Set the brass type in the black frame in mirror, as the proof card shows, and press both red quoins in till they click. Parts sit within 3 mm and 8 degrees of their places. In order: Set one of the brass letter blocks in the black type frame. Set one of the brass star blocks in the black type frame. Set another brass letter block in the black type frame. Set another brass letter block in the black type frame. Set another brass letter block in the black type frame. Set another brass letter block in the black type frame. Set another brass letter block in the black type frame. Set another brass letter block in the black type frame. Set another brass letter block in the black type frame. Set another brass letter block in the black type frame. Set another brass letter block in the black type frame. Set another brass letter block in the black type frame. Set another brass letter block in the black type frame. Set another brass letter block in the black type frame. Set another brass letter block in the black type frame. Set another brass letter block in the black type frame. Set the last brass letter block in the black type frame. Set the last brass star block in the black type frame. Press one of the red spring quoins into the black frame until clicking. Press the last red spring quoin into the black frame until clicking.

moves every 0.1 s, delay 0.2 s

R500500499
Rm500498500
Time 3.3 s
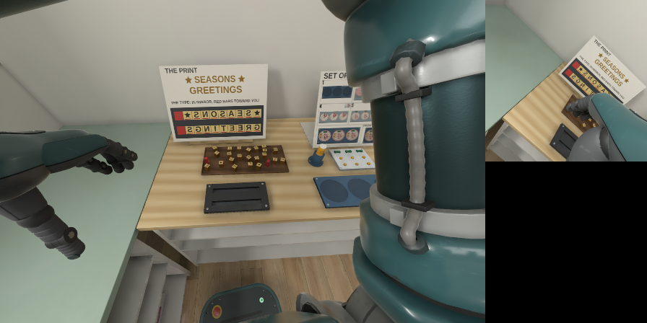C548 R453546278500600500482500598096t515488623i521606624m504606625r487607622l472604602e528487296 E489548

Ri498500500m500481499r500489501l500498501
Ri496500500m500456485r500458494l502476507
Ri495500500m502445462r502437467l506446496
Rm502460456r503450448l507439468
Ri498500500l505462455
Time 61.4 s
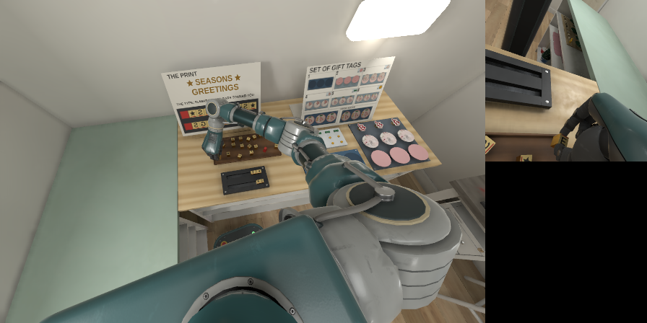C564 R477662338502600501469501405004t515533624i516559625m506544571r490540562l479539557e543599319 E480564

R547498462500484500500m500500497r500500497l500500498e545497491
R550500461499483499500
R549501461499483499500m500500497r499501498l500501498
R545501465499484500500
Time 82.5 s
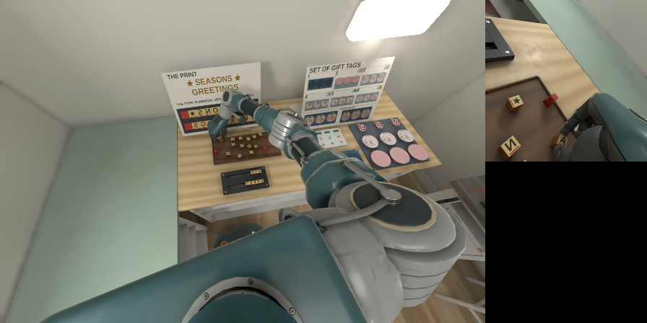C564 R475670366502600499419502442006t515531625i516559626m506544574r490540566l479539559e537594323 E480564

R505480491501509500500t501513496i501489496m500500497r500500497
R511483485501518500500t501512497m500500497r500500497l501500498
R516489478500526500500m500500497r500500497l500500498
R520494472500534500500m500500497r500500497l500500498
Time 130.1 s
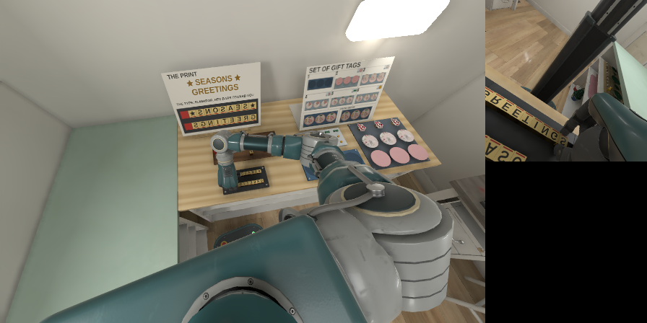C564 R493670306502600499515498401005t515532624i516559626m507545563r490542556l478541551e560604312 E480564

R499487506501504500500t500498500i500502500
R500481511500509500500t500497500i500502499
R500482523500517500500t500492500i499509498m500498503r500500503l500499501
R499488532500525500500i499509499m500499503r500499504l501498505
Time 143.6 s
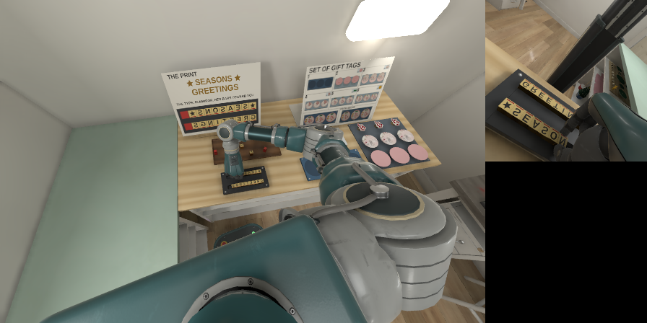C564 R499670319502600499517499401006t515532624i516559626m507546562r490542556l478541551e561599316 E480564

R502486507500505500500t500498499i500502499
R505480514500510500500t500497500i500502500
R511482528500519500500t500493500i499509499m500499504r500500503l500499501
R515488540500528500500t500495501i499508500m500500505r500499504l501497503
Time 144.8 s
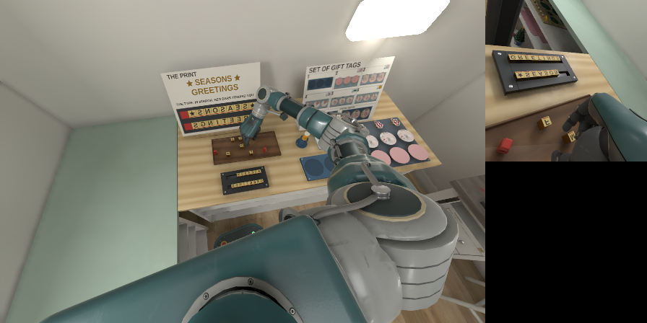C564 R515662363503600499423501436017t515524625i515569625m506543573r490540565l478539558e571591317 E480564

R502508508501507500500
hold
hold
hold
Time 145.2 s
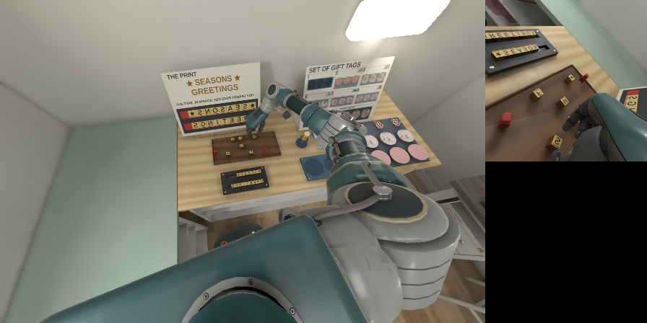C564 R518665371502600499412501452018t515524625i515569625m507544574r490540566l478539560e570592317 E480564

hold
hold
R499503498500499500500t500507500i500495500
R499508498500498500500
R499511498t500506500i500494500
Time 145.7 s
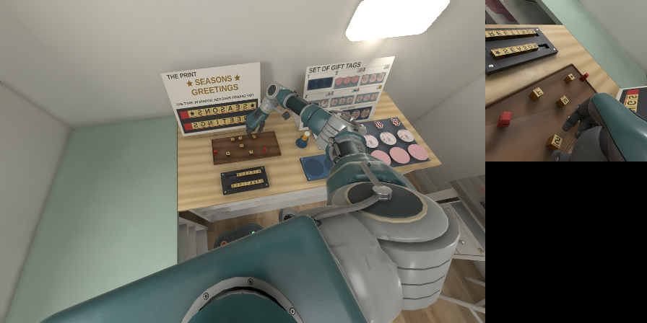C564 R518666371502600499413502452016t515525625i515568625m507544574r490540566l478539560e569592318 E480564

R500511499t500506500i500494500
R499507499t500505500i501494500
R498502498500501500500t500506500i501494500
Rt500503499i500497499
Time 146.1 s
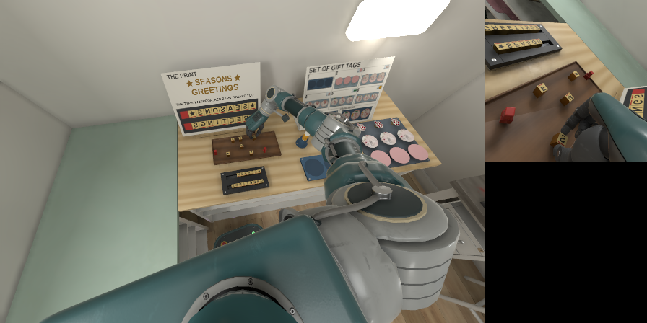C564 R518670371502600499413501450005t515533625i515561626m507544574r490540566l478539560e567593318 E480564

R500498498500502499500t501508497i501493497m500500498r500501499l501500498
R500493498t502512496i502489496m500500497r500500497
R499486498501501500500t502512496i502489496m500500497l501501497
R497480495501504500500t501512496i502488496m500500497r500500497
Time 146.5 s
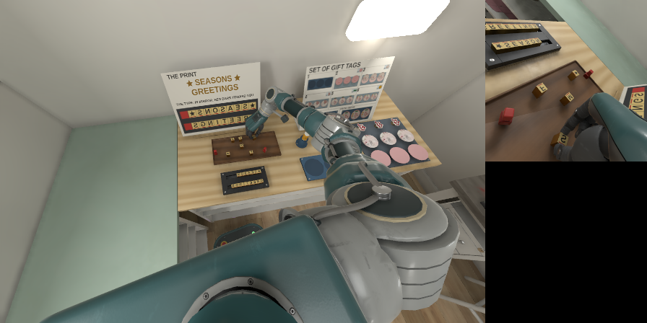C564 R518669371503600499412502452004t515534625i516560625m507544573r490540564l479539558e568593317 E480564

R496480490500509500500m500500497r500500497l501500497
R493484482500517500500m500500497l500500498
R489489475500525500500m500500497r500500497l500500498
R485494468500531500500m500500497l500500498e539496475
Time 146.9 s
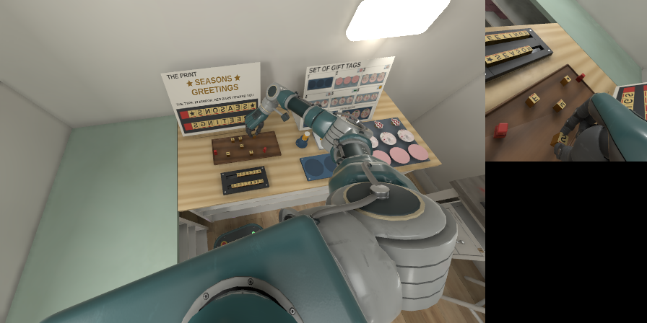C564 R516662367503600499407503464003t515534624i516560625m507544569r491540561l479540555e577592313 E480564

R483497464500535500500m500500497r499501497l500501498
R483499463500537500500
R482500463500536501500m500500497l500501498e522505473
R482500463500535501500e512521466
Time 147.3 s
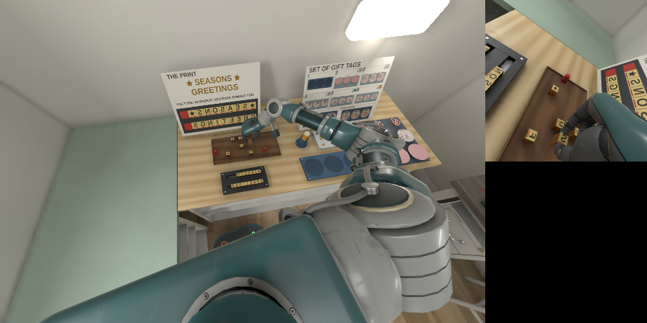C564 R510661354504600499401504511003t515534624i516560625m507544566r490541558l479541553e592590304 E480564

R481500463500536501500m500501498r500501499l500501498e502537457
R482499464501537500500e492543453
R483500464501538500500
R483500465501539499500t502512497r500502499
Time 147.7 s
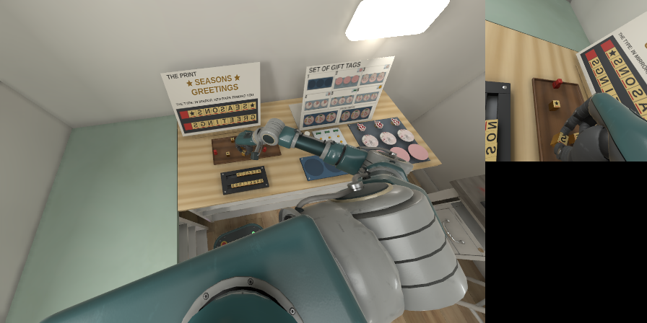C564 R502661339501600498418502557004t515534624i516560625m507545563r490541557l478542551e593602288 E480564

R483501464500540499500
R483501466500537499500
R485502469500532499500
R488505477500524499500
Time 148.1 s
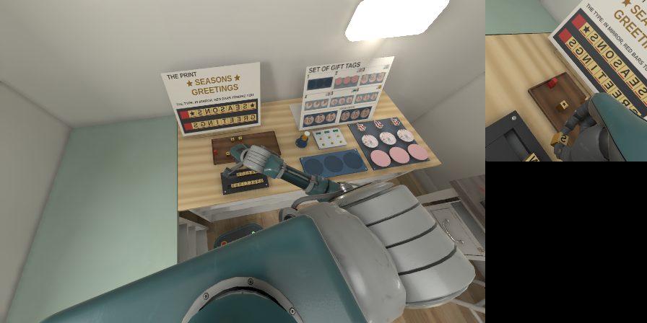C564 R495661325500600499459501591004t515534625i516560625m507545563r490543556l478542551e580620268 E480564

R492509484500516499500
R496512491500509498500
R498513496
R499509498
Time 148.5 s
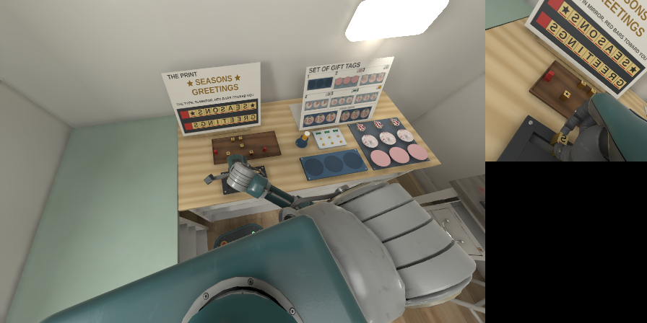C564 R492663319500600499483501599004t515534625i516560625m507545563r490543556l478542550e572626259 E480564

hold
R499500499
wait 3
R500500498501498500500
R501501497502496500500
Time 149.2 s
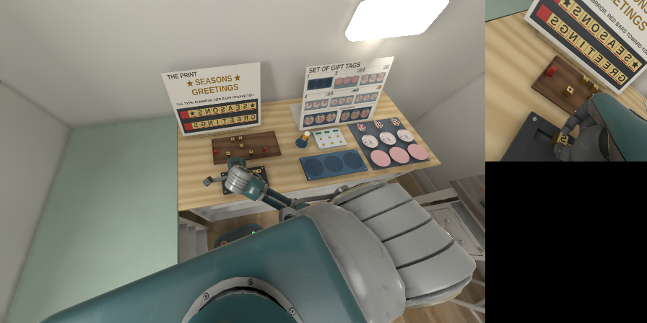C564 R492666318501600499485501599004t515534625i516560625m507545563r490543556l478542550e570626257 E480564

R502503498
R502505499
R501507500
R501508499
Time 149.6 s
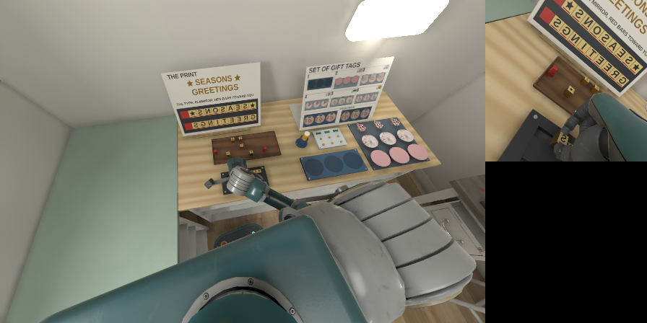C564 R493667318501600501481499598004t515534625i516560625m507545563r490543556l478542550e572626257 E480564

R501506499
R502503499
R501500500
hold
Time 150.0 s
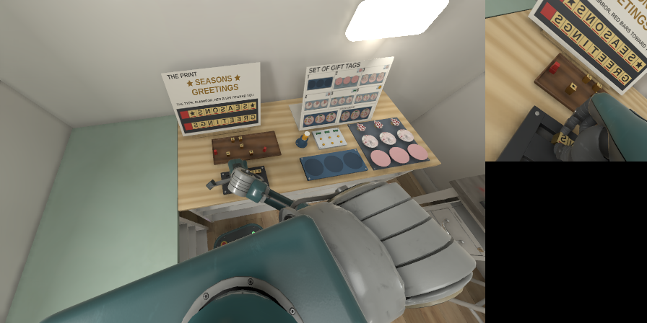C564 R493670318501600501481499598004t515534625i516560625m507545563r490543556l478542550e573625256 E480564

hold
R499500499499499499500t501506498i501494498
Rt500499500i500499500
R500498500i500501500
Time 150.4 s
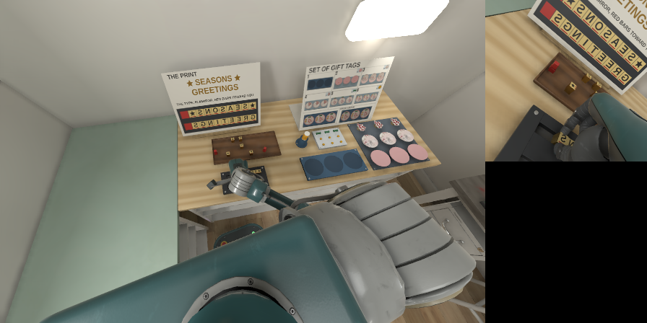C564 R494670318501600501481500598004t515534625i516560625m507545563r490543556l478542550e573625257 E480564

R500495500t500499500i500502500
R499487502500496500500t500499500i500502500
R497480505500491500500t500497500i500503500e510495519
R496482512500481500500t500492500i499508500m500498503r500498504l500499503e517489531
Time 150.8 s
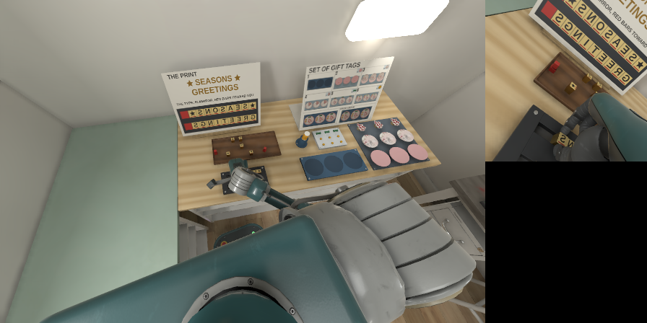C564 R494669318502600500480501598007t515532625i516562625m507545563r490543556l478542550e573625258 E480564

R494488517499472500500i499506500m500498505r500499503e522483539
R492494522499464500500m500498507r500498507l501498506e524475547
R491498525499460500500m499500506r500500504l500499503
R491500527499457501500m499501506r500500504
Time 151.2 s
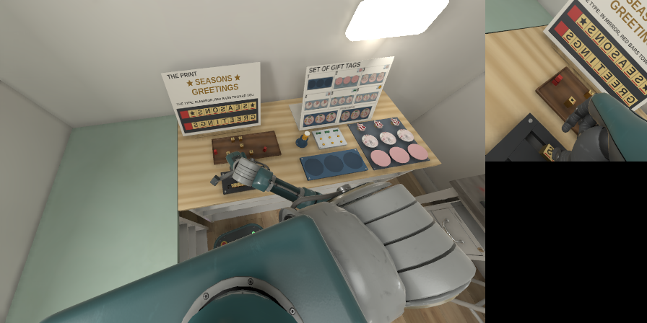C564 R492662324502600499451502587016t515525625i515569626m507543567r490542559l478541553e580619273 E480564

R491499527499457501500r500500502l500500502
R491499527499457501500r500500502
R491499527499458501500
R492500525499462501500r500499501l501500502e482484536
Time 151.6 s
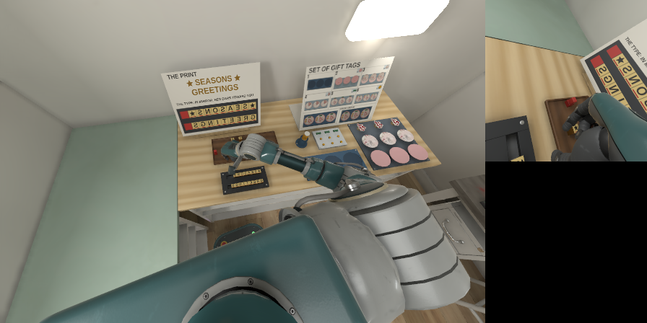C564 R489662335503600499411503545018t515524625i515570626m506543573r490541564l478540557e583606295 E480564

R493502521500467501500r500499501
R494506514500476501500r500499501
R496508509500485501500l500499501
R498507503499492501500
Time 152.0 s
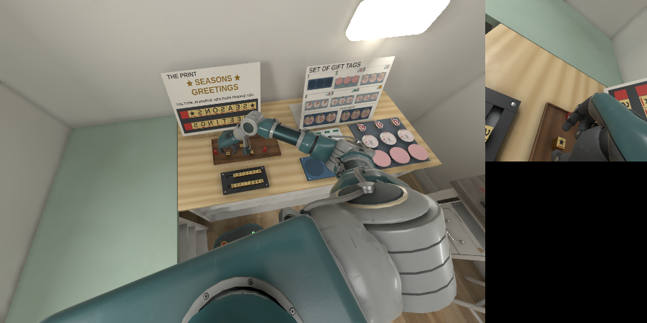C564 R486663345503600499400503495018t515524625i515570626m506544574r490540565l479540559e575601307 E480564

R499503500
R499500499500500500500
R499500498
Rt500504500i500496500
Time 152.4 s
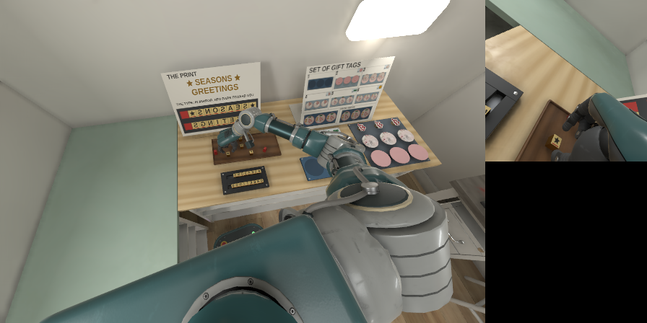C564 R486665347502600499401502485018t515524625i515570626m506544574r490540566l479539560e573602308 E480564

R499504498501499500500t500507500i500494500
R499508498501498500500i500494500
R500512498t500506500i500494500
R500511499t500505500i501494500
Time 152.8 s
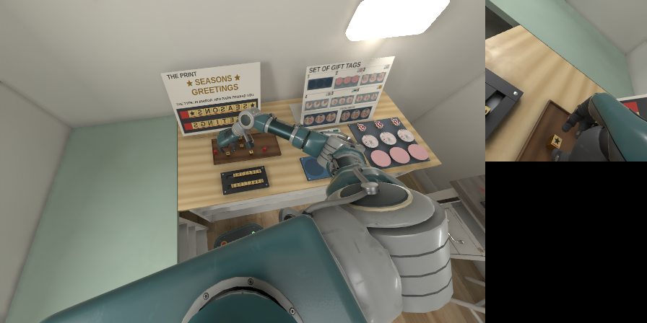C564 R485666346502600499401502484011t515529625i515566626m506544574r490540566l479539560e572602308 E480564

R499507499500501500500t500505500i501494500
Rt500502499i500497499
R498500499500502500500t500506498i500494498l500501499
R499499499t501511496i501491496m500500497r500500497l501500497
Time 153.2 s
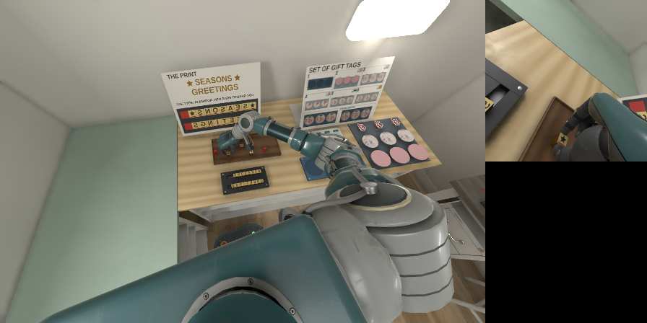C564 R485670346502600499401502484005t515533625i516561626m506544574r490540566l479539560e572603307 E480564

R499493499t501513496i502489496l501500497
R500486498500501499500m500500497r500500497l501500497
R500480496500505500500i502488496m500500497r500500497l501500497
R501480493500510500500m500500497r500500497
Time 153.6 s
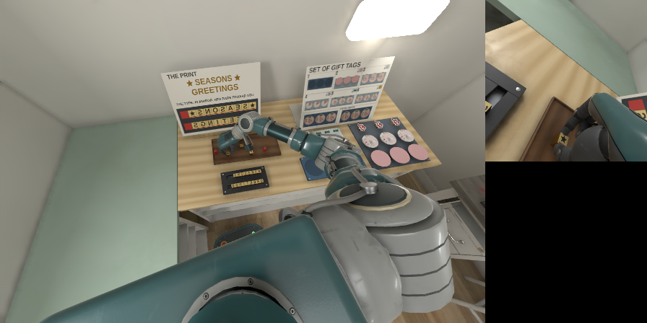C564 R485669346502600499401502486003t515534624i516560625m506544571r490540563l479539557e572603307 E480564

R502484486500519500500m500500497r500500497l500500498
R502489480500528499500m500500497r500500497l500500498
R502495474500536499500
R501498471501541500500m500500497r500501498l500501498
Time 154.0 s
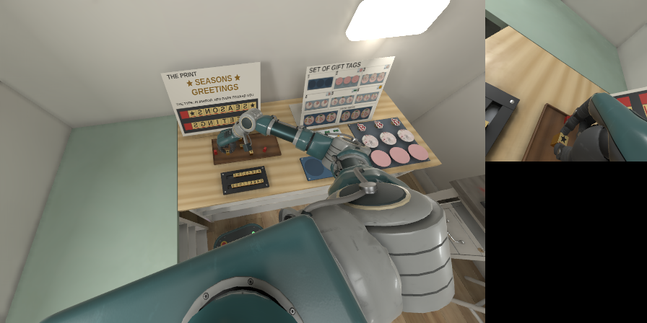C564 R486662343502600499400502506004t515534624i516560625m506544568r491540560l479539554e580602303 E480564

R502500470501543500500e505529456
R502500471501544500500m500500497
R502500472500544500500m500501498r499501499l500501499
R503500472500544500500
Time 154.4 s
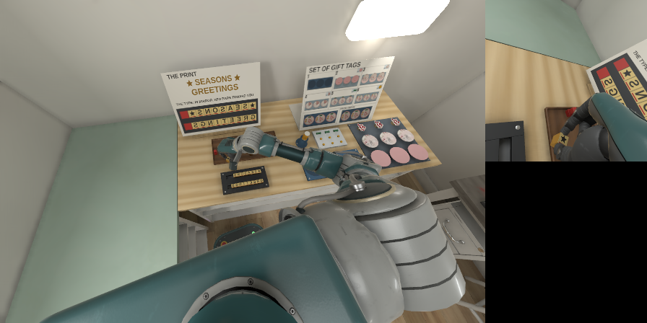C564 R487661332502600499419502559004t515534624i516560625m506544565r491541557l479540552e582612287 E480564

R503501474501540499500
R502503477501535499500t502512496r500502499l500501499
R501507483500525499500
R501510489500516499500
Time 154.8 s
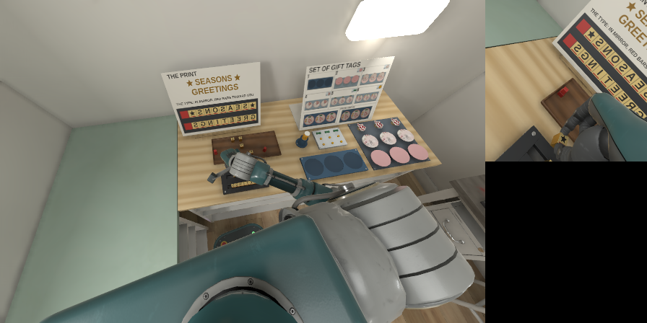C564 R488660321500600499465501594004t515534624i516560625m506545563r490541557l478541551e572624268 E480564

R500512494
R500512497500502499500
R499508498
hold
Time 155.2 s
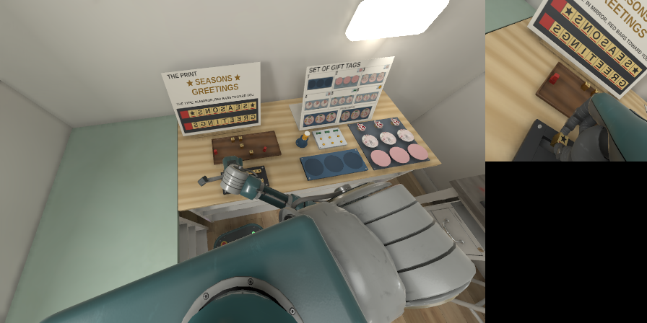C564 R488664318500600500484500599004t516534624i516560625m506545563r490543556l478542550e569626262 E480564

hold
hold
R500500498501498499500
R501501498502497499500
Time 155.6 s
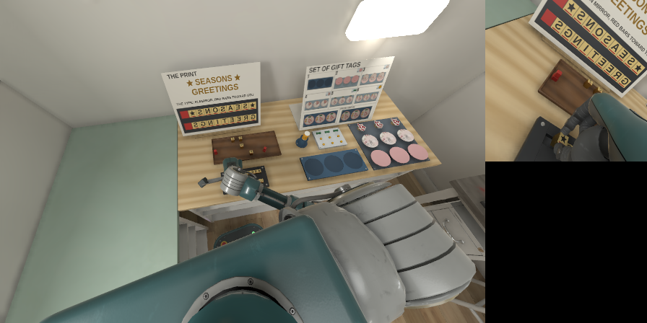C564 R488666318501600500484500599004t516534624i516560625m506545563r490543556l478542550e569626262 E480564

R502503498502497500500
R502505499
R501507499
R501508500
